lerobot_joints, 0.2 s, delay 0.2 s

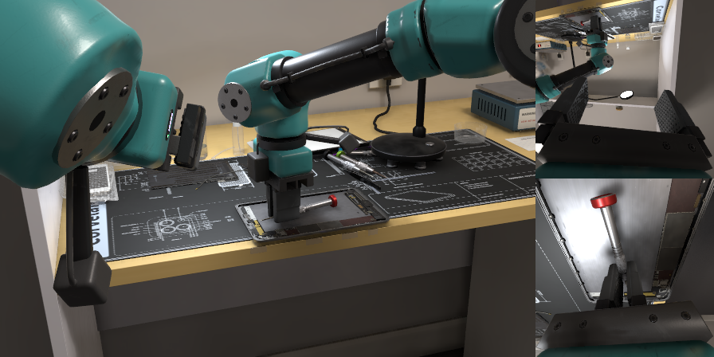R joints -18 86 32 -20 70 125, 827 12 13, 0 0 -100, -99 15 0, 10. L joints 23 17 118 93 35 24, 552 327 263, 78 -46 -42, 58 79 20, 94. Camera 123 465 393, 80 -48 -37, -53 -85 -4
{"right_j1.pos": -17.8, "right_j2.pos": 86.3, "right_j3.pos": 32.0, "right_j4.pos": -20.4, "right_j5.pos": 69.5, "right_j6.pos": 124.8, "right_grip.pos": 10, "left_j1.pos": 23.4, "left_j2.pos": 17.4, "left_j3.pos": 117.9, "left_j4.pos": 93.3, "left_j5.pos": 35.1, "left_j6.pos": 24.3, "left_grip.pos": 100}

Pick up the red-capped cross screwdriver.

{"right_j1.pos": -18.7, "right_j2.pos": 81.9, "right_j3.pos": 36.2, "right_j4.pos": -20.0, "right_j5.pos": 70.1, "right_j6.pos": 124.5, "right_grip.pos": 0, "left_j1.pos": 22.6, "left_j2.pos": 17.9, "left_j3.pos": 117.0, "left_j4.pos": 91.6, "left_j5.pos": 35.6, "left_j6.pos": 23.5, "left_grip.pos": 100}
